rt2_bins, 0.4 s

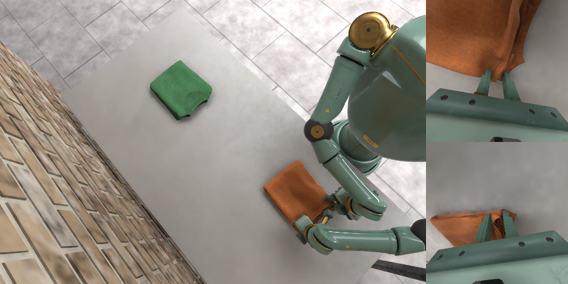R 367 70 820, 8 -30 -95, 10 95 -29, 26. L 527 52 822, -3 -21 -98, 8 97 -22, 26. Base. Camera 728 -108 1979, -15 -26 -95, -74 67 -6

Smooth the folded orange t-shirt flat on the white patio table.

0 128 131 130 147 129 130 164 129 133 130 150 126 128 159 128 128 128
